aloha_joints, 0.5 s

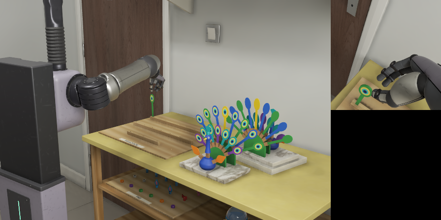R joints 103 8 68 53 -93 -45 71, 695 60 169, 8 36 -93, 98 -18 2, 14, tips 12 26 105, 20 53 105, 5 53 105, -9 34 55. Torso joints 732. Base. Camera -975 -1233 660, 78 57 -27, 59 -81 -1
[1.797, 0.135, 1.187, 0.932, -1.620, -0.785, 1.248, 0.17, 0.012, 0.026, 0.105, 0.020, 0.053, 0.105, 0.005, 0.053, 0.105, -0.009, 0.034, 0.055, 0.732, 0.000, 0.000, 0.000]

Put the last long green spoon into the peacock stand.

[1.754, 0.083, 1.191, 0.850, -1.610, -0.743, 1.239, 0.17, 0.012, 0.026, 0.105, 0.020, 0.052, 0.105, 0.005, 0.053, 0.105, -0.009, 0.034, 0.055, 0.732, 0.000, 0.000, 0.000]
